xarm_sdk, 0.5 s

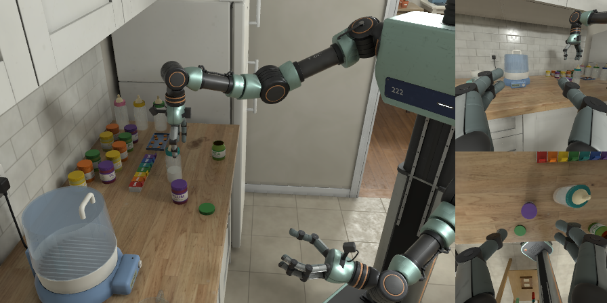R 609 -516 1126, 2 -2 -100, -70 -71 0, 79, tips 0 -48 146, 12 47 147, -12 47 147. L 628 -6 1074, 51 -83 23, -85 -53 -4, 89, tips 0 54 145, 12 -52 147, -12 -52 146. Camera 1188 428 1753, -55 -66 -51, -77 64 0
right.set_servo_cartesian([608.6, -515.8, 1125.9, 179.9, -1.4, -44.4])
right.set_gripper_position(530)
right.move_thumb(0.0, -48.5, 145.5)
right.move_index(11.5, 47.2, 146.8)
right.move_middle(-11.5, 47.2, 146.6)
left.set_servo_cartesian([628.5, -6.2, 1074.2, -9.3, -76.5, 130.8])
left.set_gripper_position(602)
left.move_thumb(0.0, 54.0, 145.3)
left.move_index(11.5, -52.3, 146.7)
left.move_middle(-11.5, -52.4, 146.5)

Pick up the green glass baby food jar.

right.set_servo_cartesian([528.0, -538.4, 1095.0, 170.0, -8.7, -6.8])
right.set_gripper_position(601)
right.move_thumb(0.0, -53.4, 145.3)
right.move_index(11.5, 52.6, 146.5)
right.move_middle(-11.5, 52.6, 146.3)
left.set_servo_cartesian([623.4, 0.6, 1055.5, -14.8, -77.6, 139.3])
left.set_gripper_position(603)
left.move_thumb(0.0, 54.7, 145.0)
left.move_index(11.5, -53.0, 146.9)
left.move_middle(-11.5, -52.8, 146.7)
